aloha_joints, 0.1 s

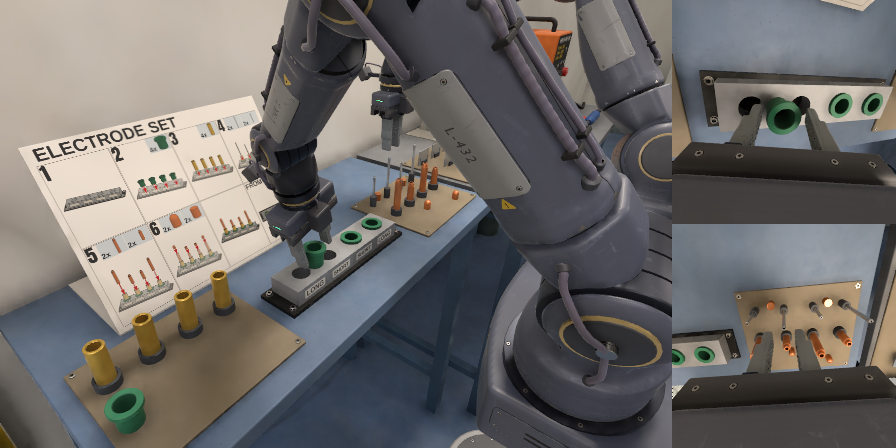R joints -10 38 -7 77 -17 67 11, 549 -206 141, 0 0 -100, 0 -100 0, 26. L joints 11 33 14 105 -16 40 13, 469 152 65, 7 -30 -95, 1 -95 30, 53. Torso joints 528. Base. Camera 73 574 448, 55 -67 -50, -77 -64 0
[0.185, 0.571, 0.247, 1.834, -0.276, 0.701, 0.230, 0.48, -0.169, 0.659, -0.124, 1.351, -0.298, 1.177, 0.188, 0.24, 0.528, 0.000, 0.000, 0.000]

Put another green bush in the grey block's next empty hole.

[0.184, 0.572, 0.247, 1.833, -0.276, 0.701, 0.231, 0.51, -0.169, 0.659, -0.124, 1.350, -0.298, 1.177, 0.188, 0.24, 0.528, 0.000, 0.000, 0.000]
